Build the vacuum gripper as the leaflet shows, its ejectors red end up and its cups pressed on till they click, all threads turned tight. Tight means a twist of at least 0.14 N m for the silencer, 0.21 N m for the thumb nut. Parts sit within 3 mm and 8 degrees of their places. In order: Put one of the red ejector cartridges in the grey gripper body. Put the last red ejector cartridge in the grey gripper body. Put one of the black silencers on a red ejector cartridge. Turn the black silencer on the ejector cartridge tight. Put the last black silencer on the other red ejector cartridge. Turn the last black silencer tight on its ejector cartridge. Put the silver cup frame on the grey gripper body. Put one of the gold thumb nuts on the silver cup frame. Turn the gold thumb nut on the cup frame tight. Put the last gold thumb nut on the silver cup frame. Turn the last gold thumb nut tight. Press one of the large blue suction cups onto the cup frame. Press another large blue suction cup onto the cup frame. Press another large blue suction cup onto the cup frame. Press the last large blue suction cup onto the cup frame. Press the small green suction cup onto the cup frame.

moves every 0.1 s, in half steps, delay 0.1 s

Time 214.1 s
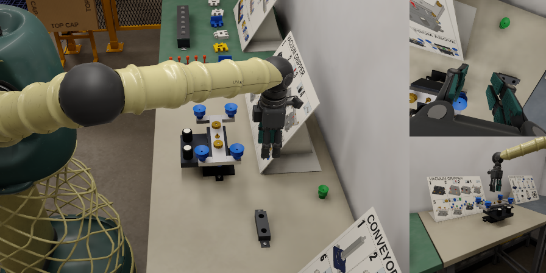C541 R537713486498600500504500400050e445619420

R609560476e560568545
R606564476e557572548
R597566479e553574549
R581564482e546570544
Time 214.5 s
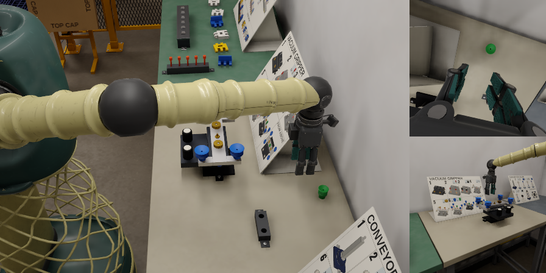C541 R560725480498600500504500400050e458634430

R561558487e535560535
R537546493
R516534499
R504518499
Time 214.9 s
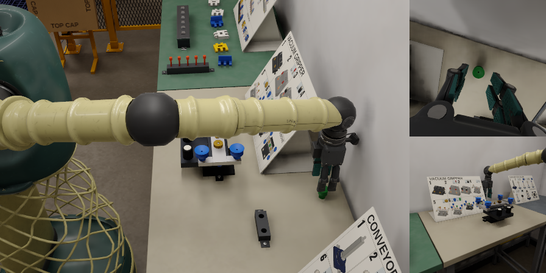C541 R574738477498600500504500400050e466647438

R500508500
hold
hold
R500500500
